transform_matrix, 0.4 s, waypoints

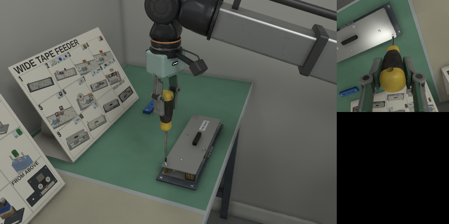R 807 79 213, 0 0 -100, 38 93 0, 32. Base. Camera 578 673 561, 30 -81 -50, -94 -35 0
matrix: -0.926 0.378 0.004 0.807 0.378 0.926 -0.001 0.079 -0.004 0.001 -1.000 0.213; gripper: 0.032
base: 0.000 0.000 0.000

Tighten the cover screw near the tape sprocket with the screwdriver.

matrix: -0.899 0.439 0.003 0.806 0.439 0.899 0.000 0.079 -0.003 0.001 -1.000 0.208; gripper: 0.000
